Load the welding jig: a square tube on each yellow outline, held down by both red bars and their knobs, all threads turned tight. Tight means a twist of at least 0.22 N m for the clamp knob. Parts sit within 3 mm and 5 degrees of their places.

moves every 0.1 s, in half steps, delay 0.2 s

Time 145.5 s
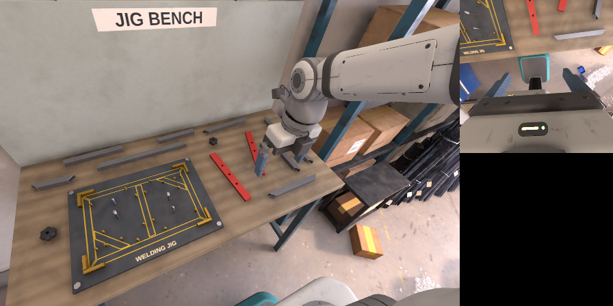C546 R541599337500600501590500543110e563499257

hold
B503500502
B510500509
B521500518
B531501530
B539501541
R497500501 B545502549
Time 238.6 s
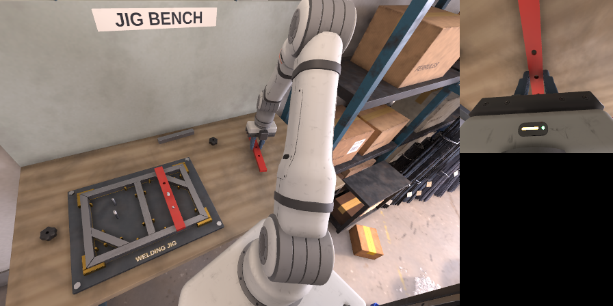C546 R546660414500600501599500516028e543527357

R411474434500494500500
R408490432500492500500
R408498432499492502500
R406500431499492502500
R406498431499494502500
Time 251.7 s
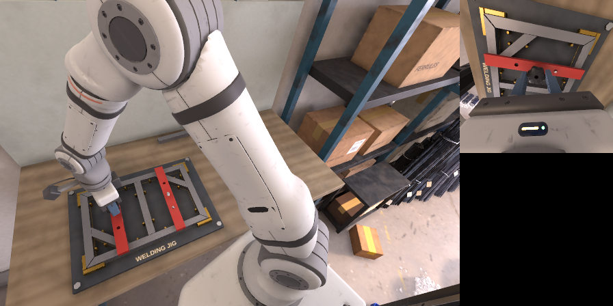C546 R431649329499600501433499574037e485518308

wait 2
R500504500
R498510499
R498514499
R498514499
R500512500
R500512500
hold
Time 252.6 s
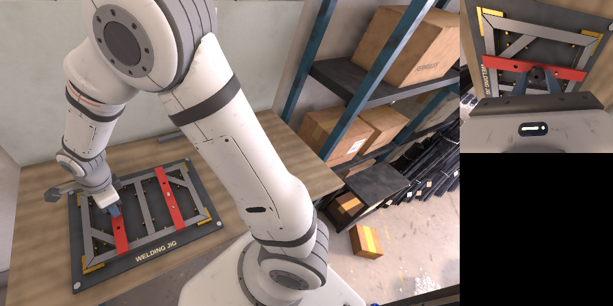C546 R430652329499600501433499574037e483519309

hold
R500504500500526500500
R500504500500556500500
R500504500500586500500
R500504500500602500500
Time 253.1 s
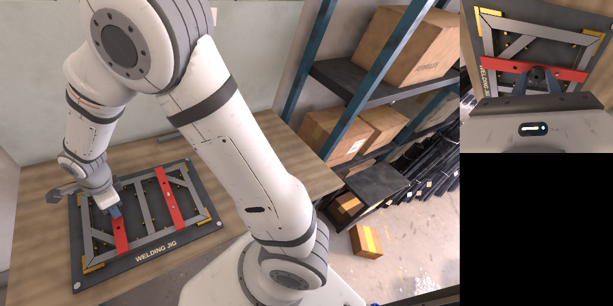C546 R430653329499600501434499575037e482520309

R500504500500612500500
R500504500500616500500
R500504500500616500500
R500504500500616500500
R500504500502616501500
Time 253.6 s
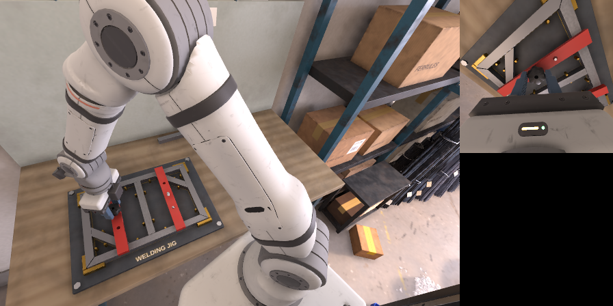C546 R430653329500600501516499599037e482520309

R500504500502616501500
R500504500502616501500
R500504500500616500500
R500504500500616500500
R500504500500616500500
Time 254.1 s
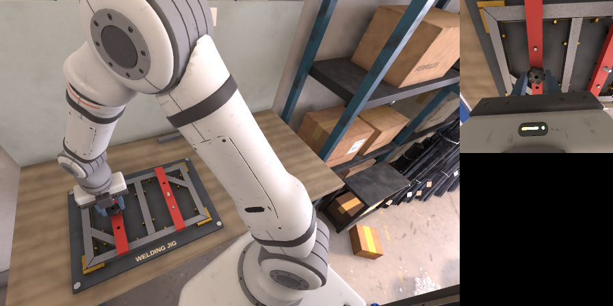C546 R430653329500600501591500541037e482520309

R498504499500616500500
R498504499502616501500
R498502499502616501500
R498502499502616501500
R498502499501616503500
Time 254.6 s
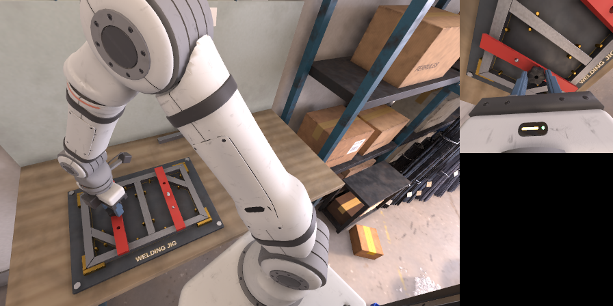C546 R431653329500600500589500455037e482520309

R498502499501614503500
R498502499502598501500
R498502499502578501500
R498502499502546501500
hold
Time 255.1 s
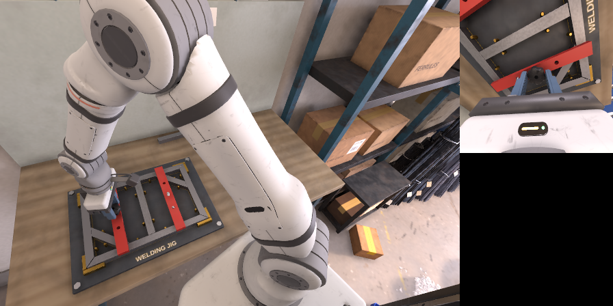C546 R431653329500600500506500400037e482520309

hold
hold
R497502501500488500510
R497502501500470500509
R498502499502434501500
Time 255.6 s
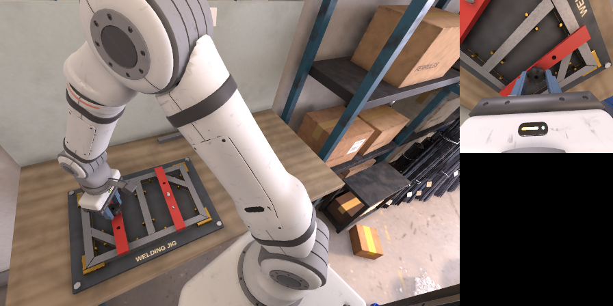C546 R431653329500600500486500401037e482520309

R500500500502404501500
R503498499500384500500
R502500501498380499500
R500500500498380499500
R500500500500380500500
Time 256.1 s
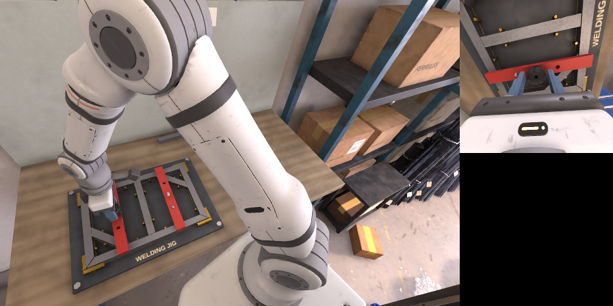C546 R430653329500600501545501411046e482520309

R500500500500380500500
R500500500500380500500
R500500500498380499500
R500498500498380499500
R500498500500380500500
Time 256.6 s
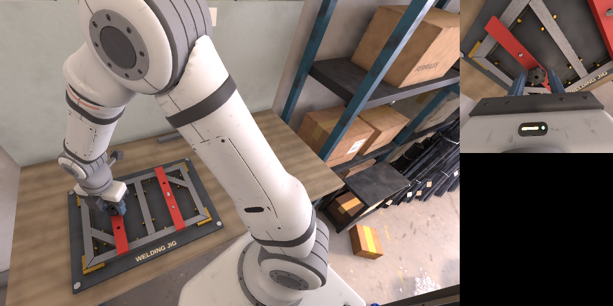C546 R430654329499600501599501483046e482520309

R500500500500380500500
R500500500500380500500
R500500500501380498500
R502500501500380500500
R501500498500380500500
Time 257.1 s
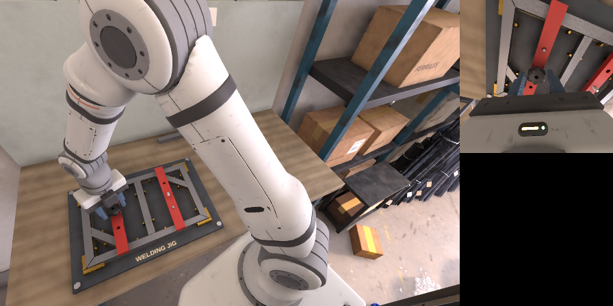C546 R430654329499600500557500582046e482520309

R500500500498380499500
R500498500501380498500
R500500500500380500500
R500500500500380500500
R502500501500380500500
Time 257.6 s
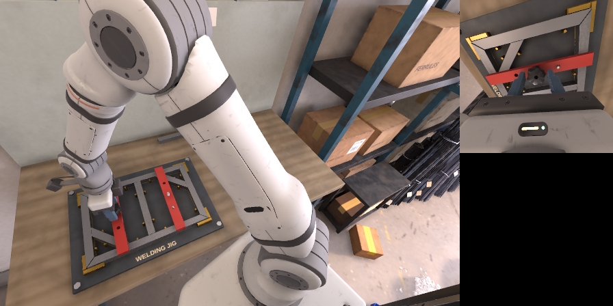C546 R430654329500600501458499591046e482520309

R500498500500380500500
R500498500500380500500
R500498500500380500500
R500500500501380498500
R500500500501384498500
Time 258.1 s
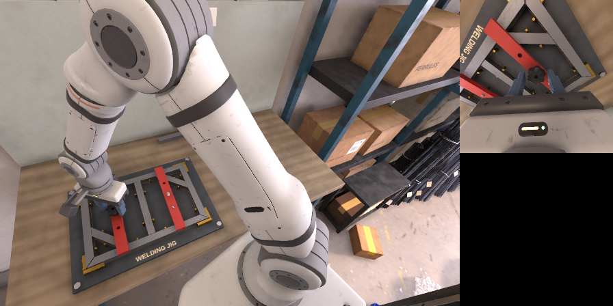C546 R430653329499600501402499521046e482520309

R500500500500408500500
R500500500498440499460
R502500501500484500460
R500500500500524500460
R501500498500568500460
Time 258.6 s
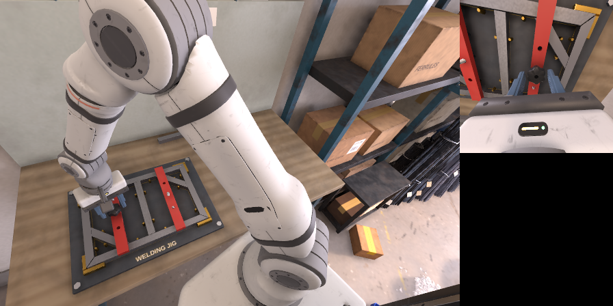C546 R430653330500600501426500432046e482520309

R503498499500598500490
R501498498500614500490
R500498500500618500490
R500498500502620501500
R500498500502620501500
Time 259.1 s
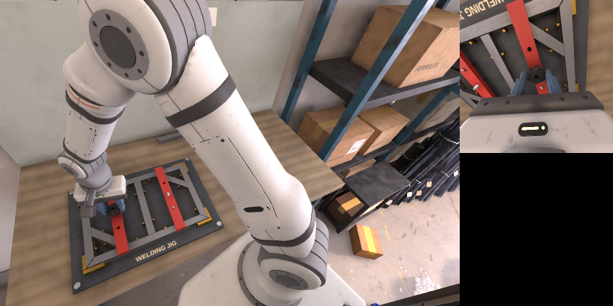C546 R430654330500600501401500483038e482520309

R500500500502620501500
R500500500501620503500
R500500500501618503500
R500500500502618501500
R500500500502618501500
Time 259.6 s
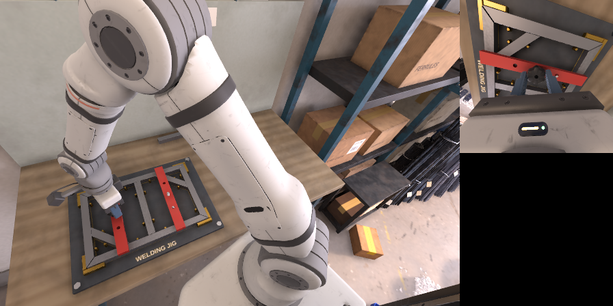C546 R431654329500600500435500576038e482520309

R500500500502620501500
R499500502502620501500
R499498502502620501500
R499498502503618499500
R499498502503618499500
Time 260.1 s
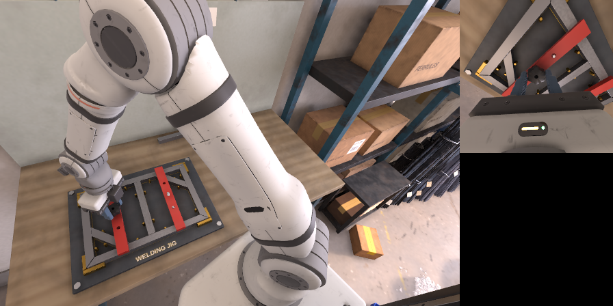C546 R431654329500600500521500598038e482520310

R499500502502618501500
R499500502502620501500
R501500503500620500500
R501500503500618500500
R501500503502618501500
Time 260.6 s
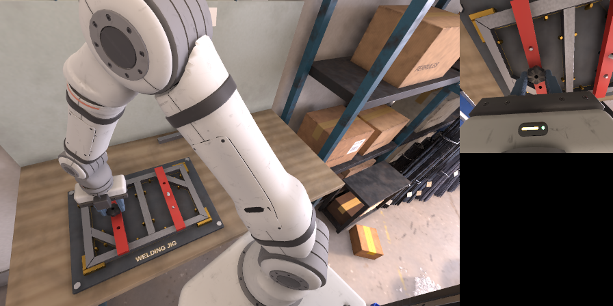C546 R431654329500600500597500524038e482520309

R501500503503620499500
R501500503503620499500
R501500503502618501500
R502500501502618501500
R502500501502616501500
